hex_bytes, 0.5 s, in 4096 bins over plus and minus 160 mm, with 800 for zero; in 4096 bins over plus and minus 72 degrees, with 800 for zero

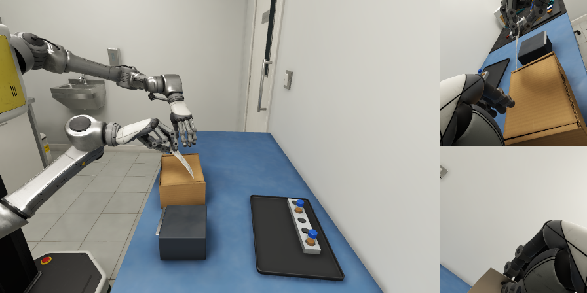R -132 281 622, 73 67 10, 66 -74 10, 0, tips 17 44 133, 26 55 135, 7 58 135, -11 47 60. L -141 340 836, 5 99 -9, -52 10 85, 104, tips 9 10 133, 25 -112 135, 6 -113 135, -11 -113 131. Base. Camera 480, 2 40 92, 100 -4 0

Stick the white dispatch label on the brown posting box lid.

BB28A58C37F88397CBFFF7F37F47F88008008008008008008008008007FD8087FF800800800000800800800800800800800800800800800800800800800
